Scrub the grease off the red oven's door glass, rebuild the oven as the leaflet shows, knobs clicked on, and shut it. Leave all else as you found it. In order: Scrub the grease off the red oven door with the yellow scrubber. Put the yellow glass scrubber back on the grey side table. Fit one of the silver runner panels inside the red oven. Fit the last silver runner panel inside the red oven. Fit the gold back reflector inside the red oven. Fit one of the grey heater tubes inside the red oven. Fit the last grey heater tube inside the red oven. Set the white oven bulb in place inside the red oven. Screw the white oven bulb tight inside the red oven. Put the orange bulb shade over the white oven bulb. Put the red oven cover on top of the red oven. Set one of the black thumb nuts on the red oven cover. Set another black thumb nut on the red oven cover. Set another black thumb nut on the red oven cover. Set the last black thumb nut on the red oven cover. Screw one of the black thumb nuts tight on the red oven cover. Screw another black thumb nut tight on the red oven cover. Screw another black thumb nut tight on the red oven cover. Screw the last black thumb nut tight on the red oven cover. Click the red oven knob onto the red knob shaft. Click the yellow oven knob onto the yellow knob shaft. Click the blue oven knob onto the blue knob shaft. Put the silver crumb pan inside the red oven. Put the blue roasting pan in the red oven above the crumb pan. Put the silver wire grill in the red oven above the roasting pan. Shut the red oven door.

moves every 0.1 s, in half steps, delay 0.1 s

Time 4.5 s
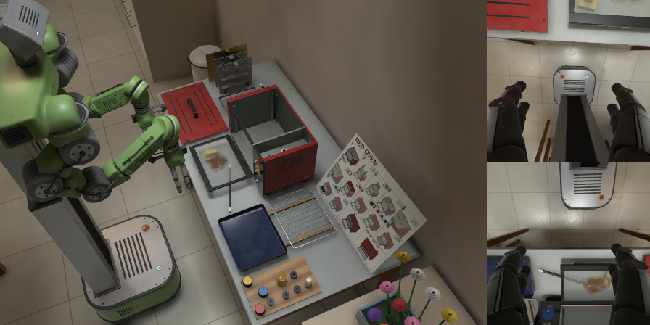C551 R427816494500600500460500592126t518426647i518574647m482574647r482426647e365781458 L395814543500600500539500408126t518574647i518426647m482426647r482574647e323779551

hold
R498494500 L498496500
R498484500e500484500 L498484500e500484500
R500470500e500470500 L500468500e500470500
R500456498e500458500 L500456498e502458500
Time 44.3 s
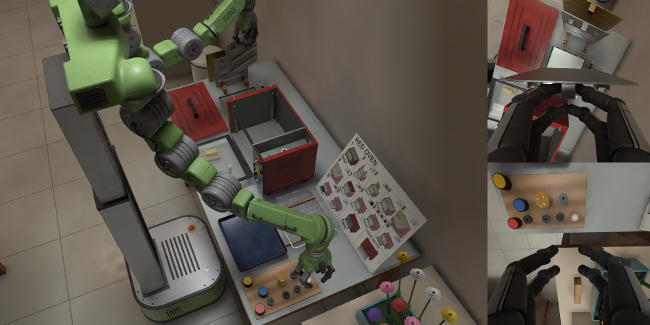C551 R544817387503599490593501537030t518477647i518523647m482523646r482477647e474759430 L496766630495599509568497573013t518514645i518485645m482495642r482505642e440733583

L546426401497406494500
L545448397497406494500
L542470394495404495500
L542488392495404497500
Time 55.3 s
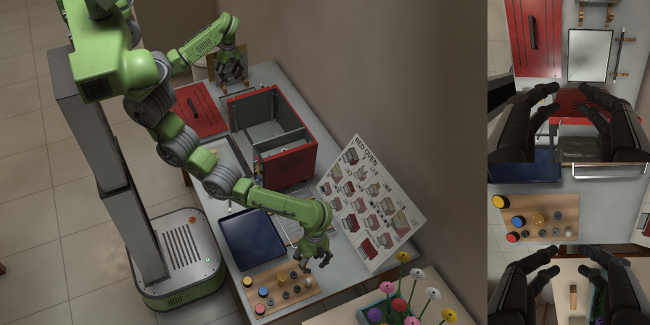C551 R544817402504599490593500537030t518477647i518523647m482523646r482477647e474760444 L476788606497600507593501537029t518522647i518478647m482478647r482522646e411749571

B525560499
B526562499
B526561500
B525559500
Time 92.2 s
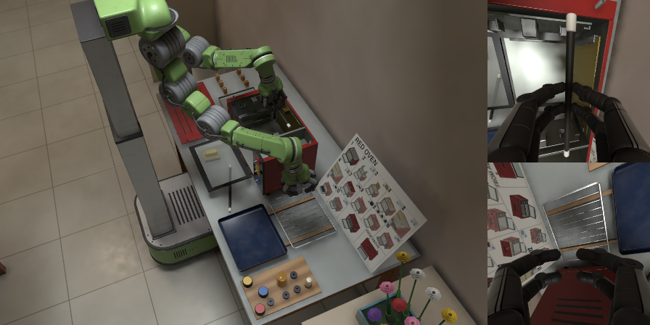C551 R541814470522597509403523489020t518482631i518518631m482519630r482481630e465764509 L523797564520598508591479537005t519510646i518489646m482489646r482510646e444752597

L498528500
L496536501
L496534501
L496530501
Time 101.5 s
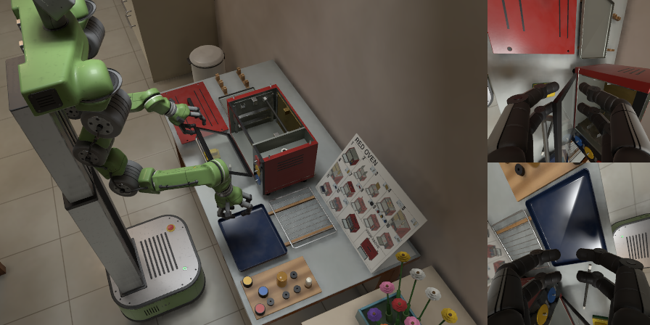C551 R483822456525597504403525494020t518482631i518518631m482519630r482481630e394776459 L443818564558578523572437529029t519523647i518477647m482474647r482523647e328773551

R448526620 L578440532488500533500m500510498
R454530621502502498500 L568456525486500533500m500508498
R459534622500504498500 L551470519487500527500
R463540621 L526482509493500516500m500504499
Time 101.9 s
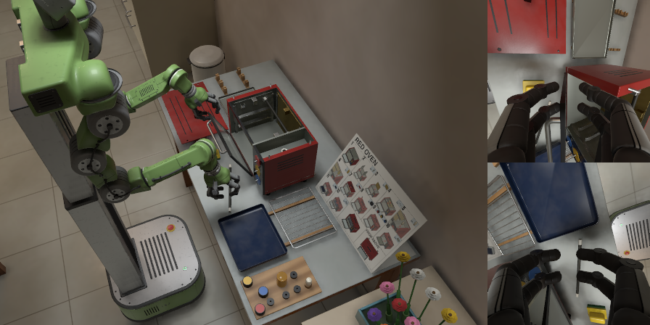C551 R472828481526596502404526497020t518482631i518518631m482519630r482481630e384776454 L457807570540590516584457533029t519523647i518477647m482481646r482523647e356777549

R470550616502502500500 Lm500503500
R484568593502504498500 Lm500501500
R497580566
R505572536502502500500 Lm500499500
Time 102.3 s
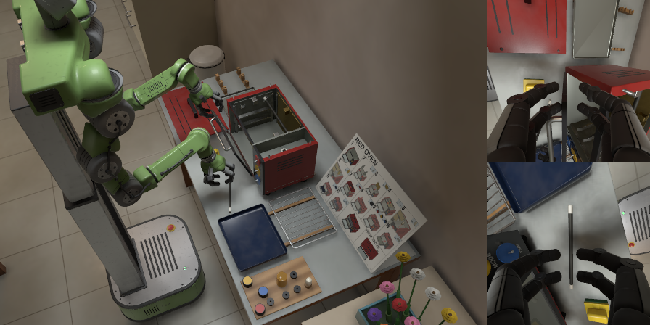C551 R468840503528596499404528499021t518482631i518518631m482519630r482481630e392779452 L459806570536592514586461534029t519523647i518477647m482482646r482523647e365776550

R509552515 Lm500498500
R507526503 Lm500498500
R504508499 Lm500498500
hold
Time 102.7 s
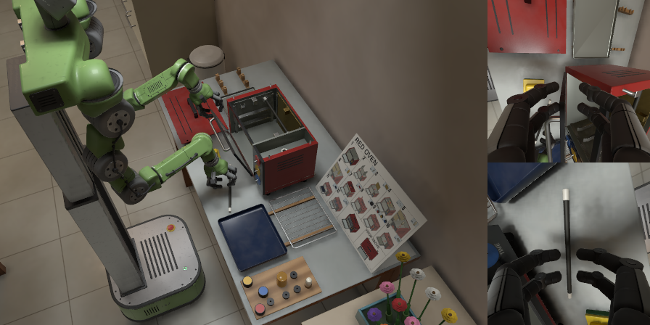C551 R469850506527596500404527500021t518482631i518518631m482519630r482481630e396781454 L459806570536592514586461534029t519523647i518477647m482479646r482523647e365776550

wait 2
Lm500501501
hold
R500500498 L500498498
hold
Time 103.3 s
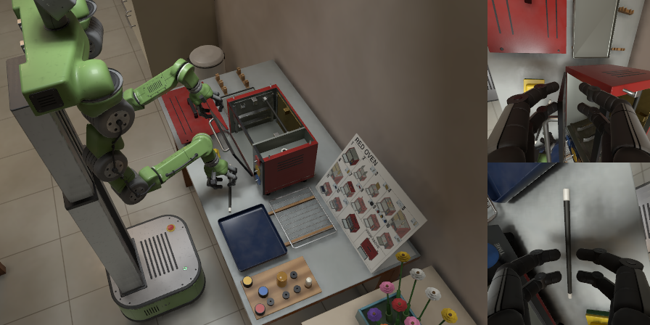C551 R470850506528596500404528500021t518482631i518518631m482519630r482481630e396781454 L459806570536592514586461534029t519523647i518477647m482476647r482523647e365776550

Lm500502499
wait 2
R504514497
R509530496
R511544496500502500500 Lm500503499
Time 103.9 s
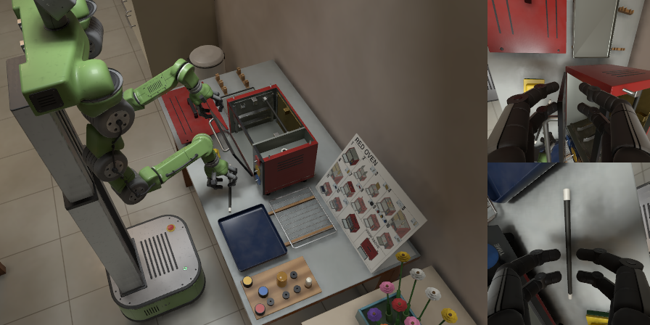C551 R470851506528596500404528500021t518482631i518518631m482519630r482481630e396781455 L459806570536592514586461534029t519523647i518477647m482476647r482523647e365776550

R514548497
R512544498
R508530500
R504514499
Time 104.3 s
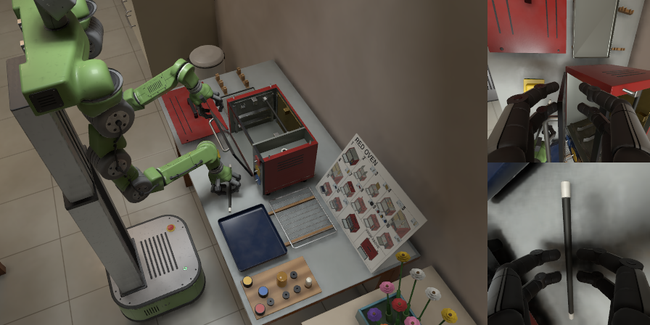C551 R473861505527596500404527501021t518482631i518518631m482519630r482481630e398782457 L459806570536592514586461534029t519523647i518477647m482476647r482523647e365776550

R500506498 Lm500503499
hold
Rm500500501 Lm500503499
Rt500503500i500498500m500498501r500502500
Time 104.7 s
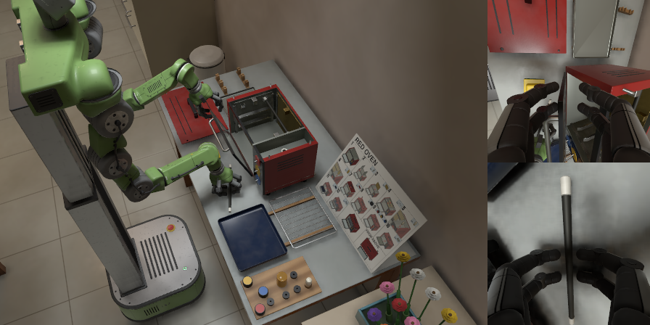C551 R473862505527596500404527501020t518482631i518518630m482518630r482481630e399782458 L459806570536592514586461534029t519523647i518477647m482477646r482523647e365776550

Rt500505500i500496500m500496500r500505500
Ri500496500
Rt500504500i500496500m500495500r500505500
Ri500496500r500505500
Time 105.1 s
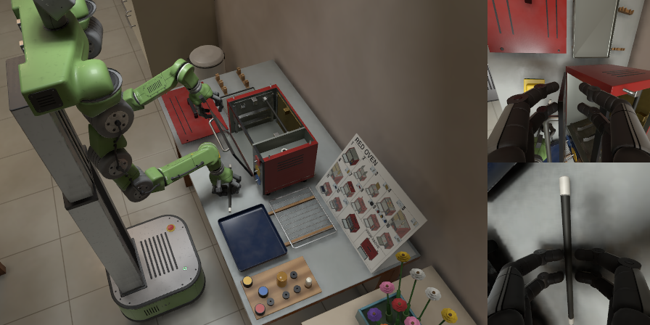C551 R473862505527596500404527501013t518486631i518515630m482516630r482486630e399782458 L459806570536592514586461534029t519523647i518477647m482477646r482523647e365776550

Rt500503500i500496500m500496500r500505500 Lm500503500
Rt500503500i500496500m500496500r500505500
Rt500501500i500496501m500496501r500505500
R500504498t500498500i500496501m500499501r500499500 Lm500504499
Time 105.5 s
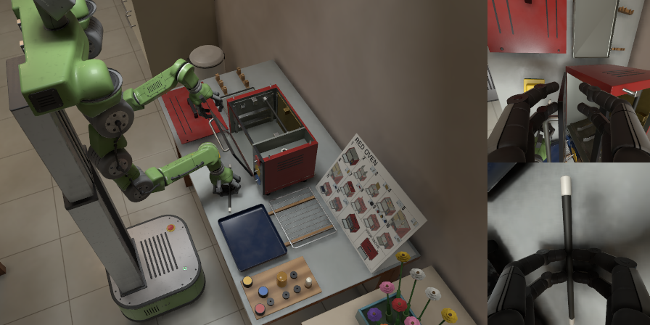C551 R473862505527596500404527501006t518490631i518512630m482512630r482490631e399782458 L459806570536592514586461534029t519523647i518477647m482477647r482523647e365776550

Rt500503498i500494497m500494497r500507496
Rt500509494i500487491m500487491r500515490
Rt500513491i500482486m500482487r500521485
Ri500482487
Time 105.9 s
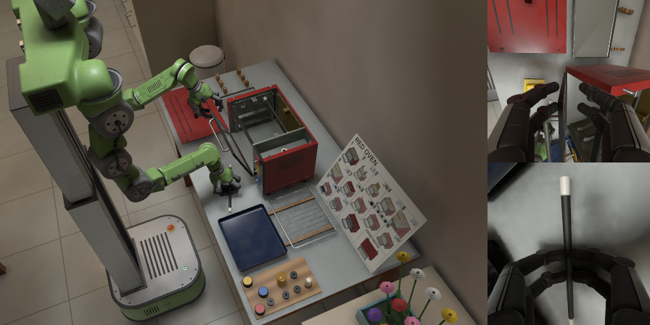C551 R473862505527596500404527501005t518489630i518511630m482511630r482490631e399782458 L459806570536592514586461534029t519523647i518477647m482477647r482523647e365776550

Rm500482488
R498502498
R494486499
R487468496
R478446494498498500500 Lm500503499
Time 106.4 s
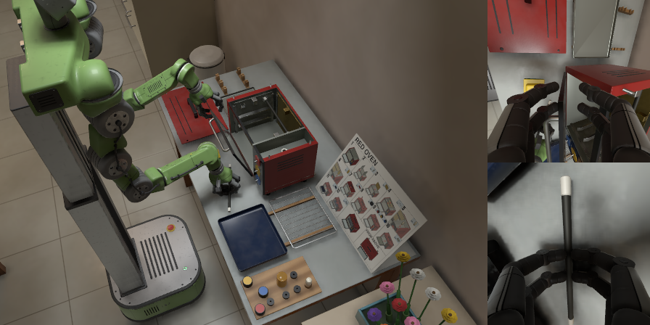C551 R473860505527596500404527501005t518489630i518511630m482511630r482490631e399782457 L459806570536592514586461534029t519523647i518477647m482477647r482523647e365776550

R467432488497494507500
R456412484496492511500
R452396483494490513500
R461382487495490515500
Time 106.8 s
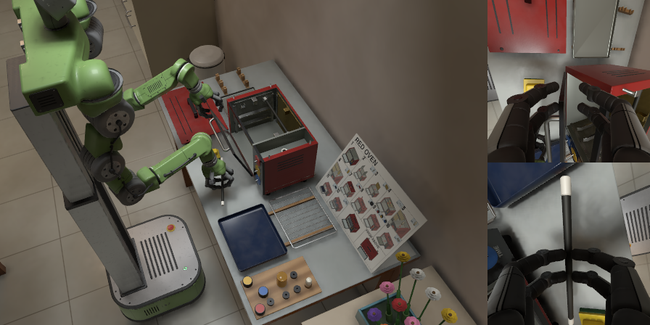C551 R465844503522597499403522496005t518489630i518511630m482511630r482490631e394780453 L459806570536592514586461534029t519523647i518477647m482478646r482523647e365776550

R472376493495490517500 Lm500502500
R486372501493490518500
R496370509493488518500
R512374522495488517500 Lm500501500
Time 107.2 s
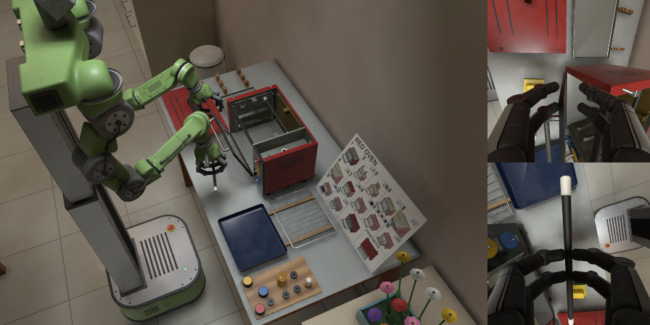C551 R460818501512599497401511487005t518489630i518511630m482511630r482490631e395775454 L459806570536592514586461534029t519523647i518477647m482478647r482523647e365776550

R529384533496488519500 Lm500501499
R550400549496490519500
R565418563497490517500
R576440575499490515500
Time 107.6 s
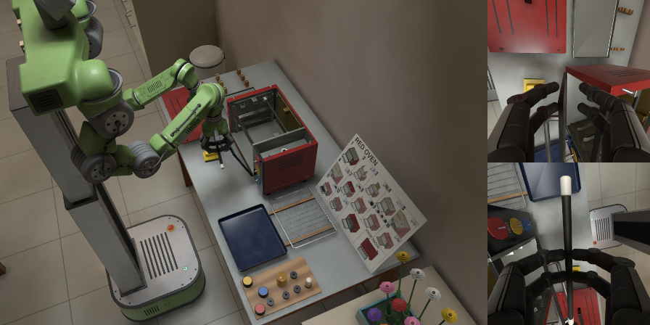C551 R468796510499600494402498479005t518489630i518511630m482511630r482490631e409760466 L459806570536592514586461534029t519523647i518477647m482477646r482523647e365776550

R582458584499488515500e602418582 Le500502500
R578476589499488515500e600424582 Le500504500
R575488589501490514500e595432581 Lm500502500e502504500
R569500584500492512500e591448578
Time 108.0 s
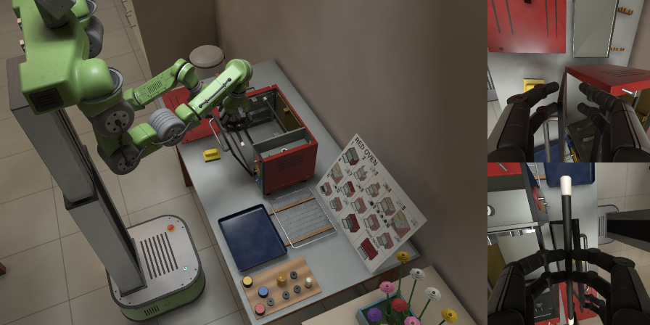C551 R484788527487599492405485471005t518489630i518511630m482511630r482490631e431742483 L459806570536592514586461534029t519523647i518477647m482476646r482523647e365776550

R567504581502492510500 Lm500503500e502498500
R557514572502492508500
R544530557503494506500
R530544537503496504500
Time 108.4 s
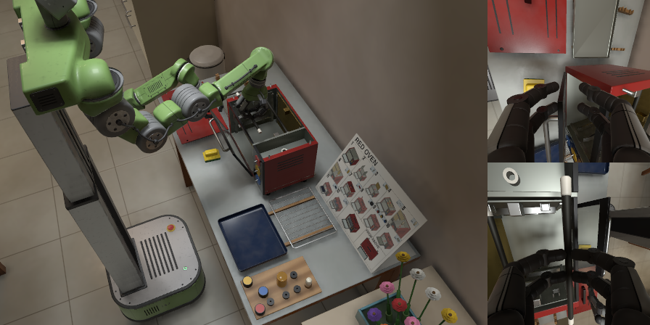C551 R498790543478597490409476466005t518489630i518511630m482511630r482490631e450731499 L459806570536592514586461534029t519523647i518477647m482477647r482523647e365776550

R516548519
R505542507
R498528500
R498514498
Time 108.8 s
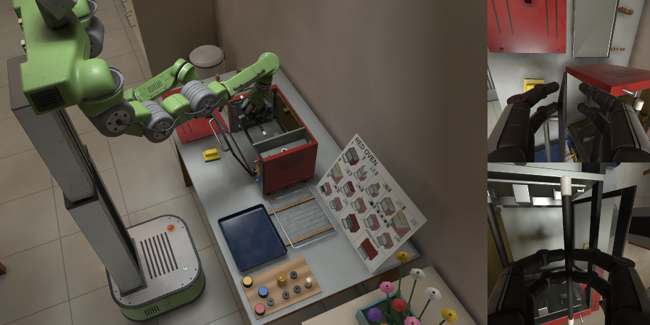C551 R501799547477597490410475464005t518489630i518511630m482511630r482490631e456732504 L459806570536592514586461534029t519523647i518477647m482477647r482523647e365776550

hold
hold
hold
hold
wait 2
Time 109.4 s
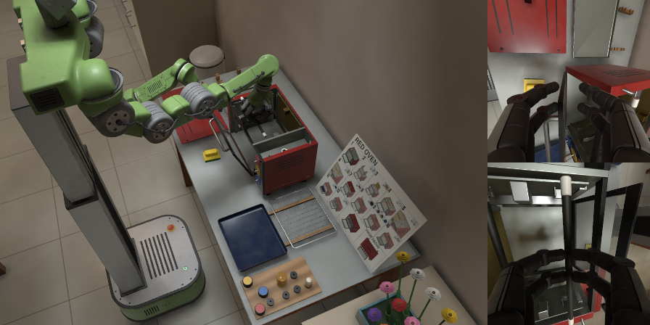C551 R501800547478597491410476464005t518489630i518511630m482511630r482490631e455734504 L459806570536592514586461534029t519523647i518477647m482477647r482523647e365776550

R497498496
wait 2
R497516496 L480508492504498489500m500503499
R497534496502502502500 L460520483510498476500
R495540495 L438536473514500469500m500501500
R495534497i500482488m500482489r500521484 L427544470515500464500
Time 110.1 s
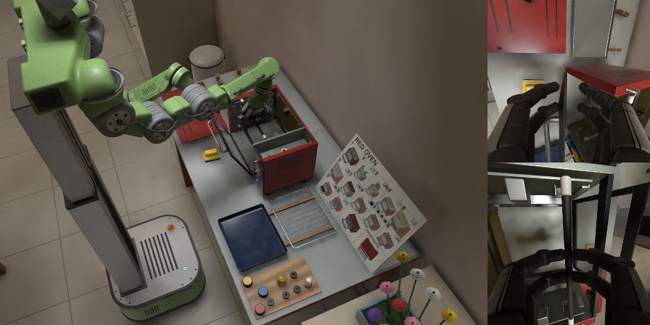C551 R501804547477597491410475464005t518489630i518511630m482511630r482490631e455736504 L455808569543588517582453533029t519523647i518477647m482478646r482523647e355777549

R498526498 L427556470511500471500m500499500
R498520498 L438566473505500485500
L451576479501500494500m500502499
R497508496500500500500 L460582481m500504499
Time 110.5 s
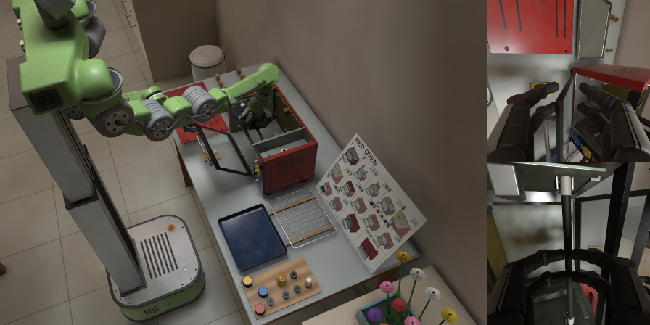C551 R501810547477597492410476464005t518489630i518511630m482511630r482489631e456738504 L441819563559577524572437529029t519523647i518477647m482474647r482523647e328773552

L468580484m500505499
L475576489m500506499
L486564492m500507499
L493552495
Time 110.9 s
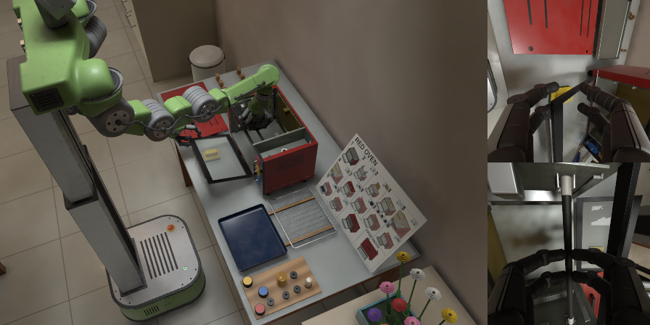C551 R501811547478597491410476464005t518489630i518511630m482511630r482490631e456738504 L434837561560577524571436529029t519523647i518477647m482473647r482523647e322772556

L495544497m500508498
L495538497
L489524494m500508498
L478510490
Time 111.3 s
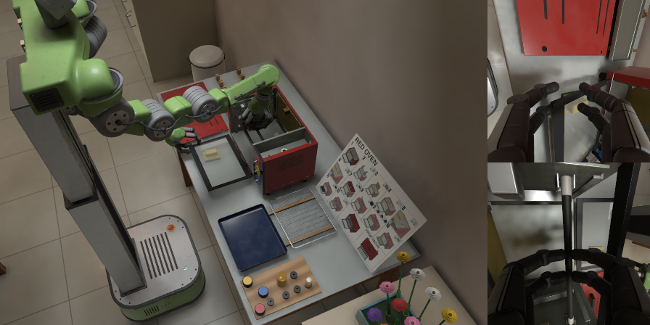C551 R501811547477597491410476464005t518490630i518511630m482511630r482490631e456738504 L433847560560577524571436529029t519523647i518477647m482476647r482523647e324773556

L462488483
L453466479
L464456483m500502499
L480462492m500497501
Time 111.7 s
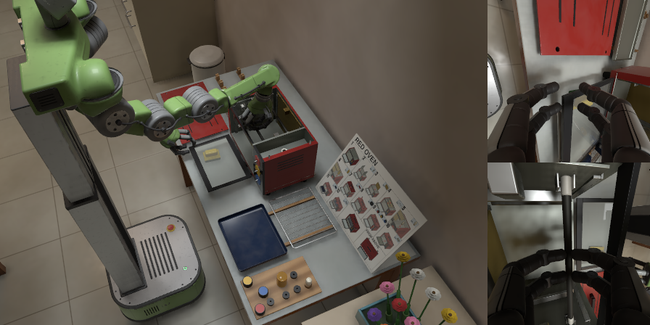C551 R501811547477597491410476464005t518489630i518511630m482511630r482490631e456738504 L426845557560577523571436529029t519523647i518477647m482482645r482523647e320770563

L491476496m500495501
hold
hold
hold
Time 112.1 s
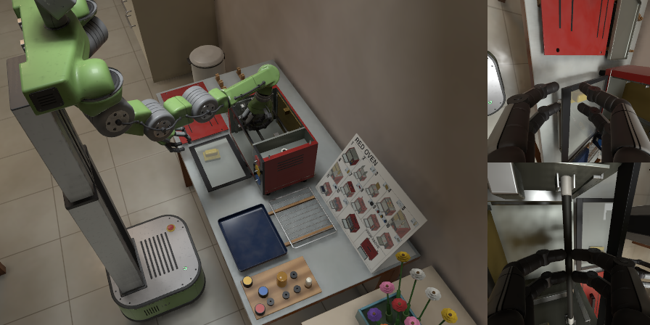C551 R501811547477597491410476464005t518490630i518511630m482511630r482490631e456738504 L424840556559577523571436529029t519523647i518477647m482478646r482523647e318768567

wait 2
L499500496
hold
L499498496
hold
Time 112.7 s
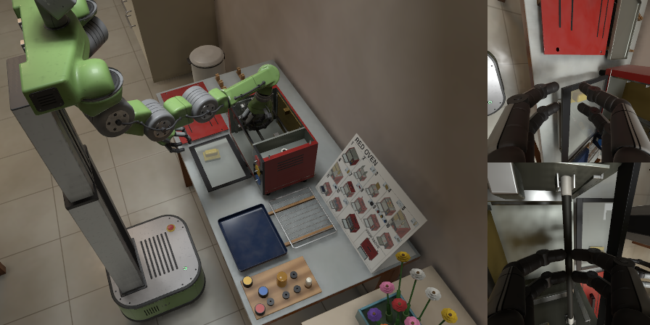C551 R501811547477597491410476464005t518490630i518511630m482511630r482490631e456738504 L424840556560577523571436529029t519523647i518477647m482477646r482523647e318768567

hold
R497500496t500509494i500486492m500486492r500517488
Rt500503498i500495498m500495498r500506497
R497498496t500499500i500501500m500501500r500499500
Rt500498500
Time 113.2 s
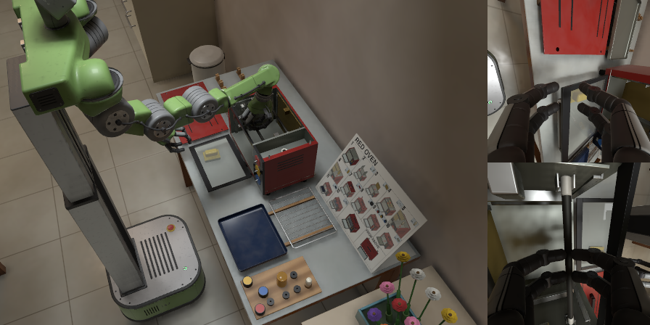C551 R501811547477597491410476464005t518489630i518511630m482511630r482490631e456738504 L424840556560577523571436529029t519523647i518477647m482477646r482523647e318768568

Rt500498500i500503500m500503500r500498500
R497496496t500497500i500503500m500503500r500497500
R502480498t500496500i500505500m500505500r500494500
R506458501t500496500
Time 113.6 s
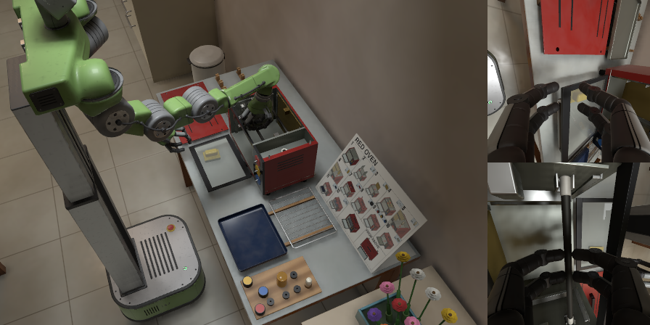C551 R501811547477597491410476465010t518487630i518513630m482513630r482487631e456738504 L424840556560577523571436529029t519523647i518477647m482477646r482523647e318768568

R506434501
R507420493500504498500
R512422459498526492500
R517434421499550486500
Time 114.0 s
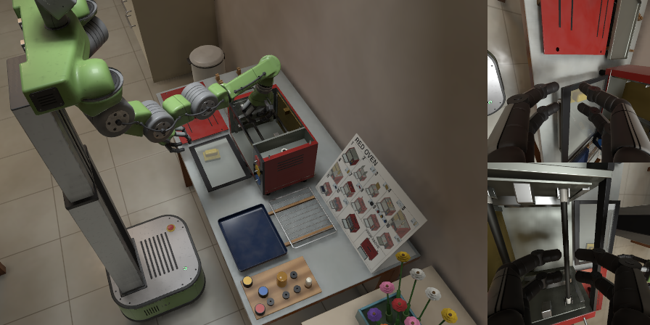C551 R503798547478597492409477466017t518483630i518517630m482517630r482483631e456733504 L424840556560577523571436529029t519523647i518477647m482477646r482523647e318768568

R520454392499568482500
R524470381498576480500
R524480385498574480500
R523484400497566482500
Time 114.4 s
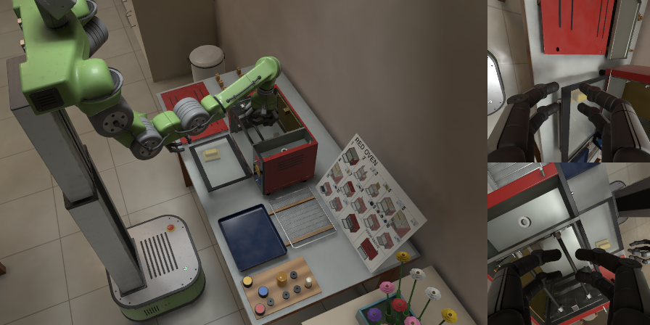C551 R507788528489599499401489509018t518483630i518517630m482517630r482482631e449740489 L424840556560577523571436529029t519523647i518477647m482477646r482523647e318768568

R516490426498550488500
R511494451498532492500
R505496475497516496500
R500498492498506498500
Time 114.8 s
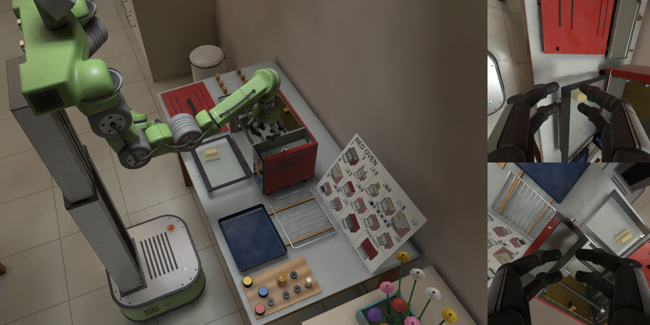C551 R511785511499600501411499545018t518483630i518517630m482517630r482482631e445746479 L424840556559577523571436529029t519523647i518477647m482477646r482523647e318768567

hold
hold
Rt500500501i500501501m500500501
Rt500493507i500507507m500507507r500494506
Rt500480514i500524516m500524516r500477515
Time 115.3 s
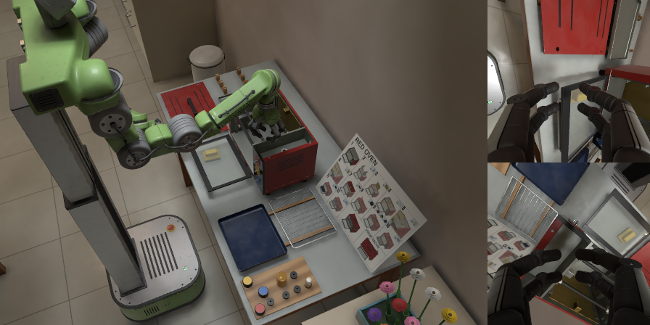C551 R512785510500600500412500548018t518483630i518517630m482517630r482482631e445746479 L424840556560577523571436529029t519523647i518477647m482477646r482523647e318768567

Rt500460516i500543516m500543516r500457516
Rt500455509i500548508m500548508r500452508
Ri500534500
Rt500482498m500516498r500484498
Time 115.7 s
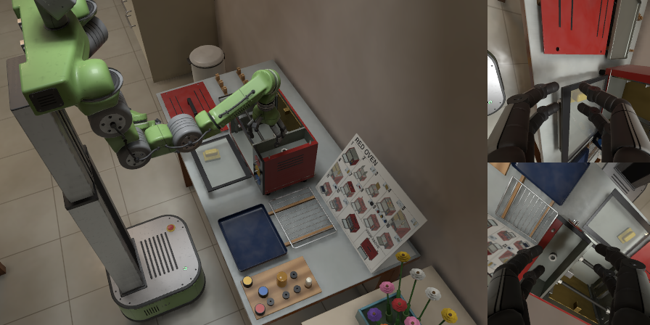C551 R512785510500600500412500548097t518444649i518558649m482558649r482442649e445746479 L424840556560577523571436529029t519523647i518477647m482477646r482523647e318768567

Ri500505499
hold
hold
R500500478500510500500t500509500i500495500m500496500r500505500e494492489 L496482511t500502500i500498500m500498500r500502500e500500502
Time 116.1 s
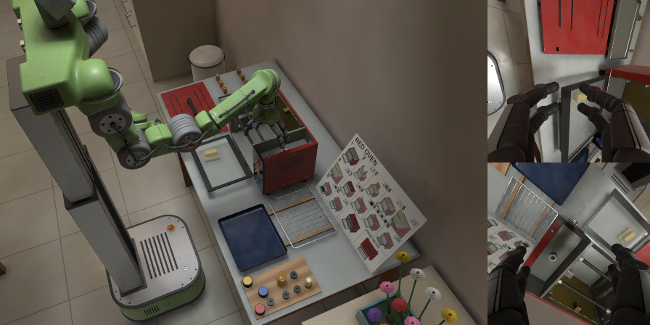C551 R512785510500600500412500548126t518426647i518574647m482574647r482426647e445746479 L424840556560577523571436529029t519523647i518477647m482477646r482523647e318768567

R503500453500524500500t500513500i500489500m500490500r500510500e490492478 L499462525e471492455
R505502424500538498500t500511500i500489500m500489500r500511500e489504465 L522448540497502507500i500498500e485502401
R507502399497550496500t500508499i500489499m500490499r500511499e488506460 L555444550496500511500e538524381
R509506380498558498500t500505500i500489500m500490500r500511500 L591462549493500518500
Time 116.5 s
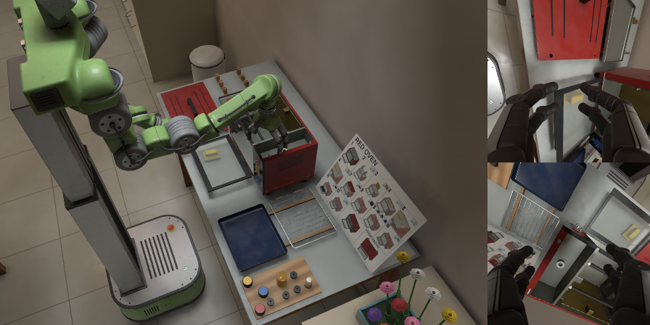C551 R512785502501600500421501561110t518438647i518564647m482564647r482436647e443745475 L425834561558578523573438529033t519525647i518476647m482476646r482524647e315767557

R514508375498562498500t500505500i500489500m500489500r500511500 L604486551490500524500
R515514377498564498500t500505500i500488500m500488500r500512500 L566496575488502531500
R511516380498566498500t500506500i500488500m500489500r500512500 L506498603487500535500
R507518378497566496500t500507500i500488500m500489500r500512500e498516458 L452500609488500531500e556510495
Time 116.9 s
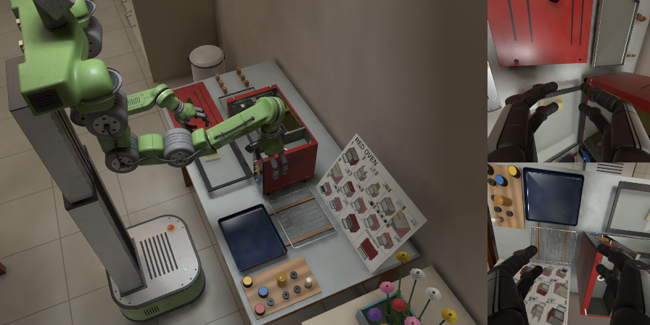C551 R515787475502600498455502589089t518445647i518550647m482551647r482450647e441748465 L443829573544588517582453533034t519525647i518475647m482475646r482525647e340778544

R502520377497564494500t500508500i500488500m500489500r500512500 L421498605491500526500
R499526378497564494500t500508500i500488500m500488500r500512500 L407500600491500526500
R501534380497564496500t500509500i500488500m500488500r500512500 L409502599493500526500
R505540381497564496500t500509500i500488500m500488500r500512500 L411504599493500526500
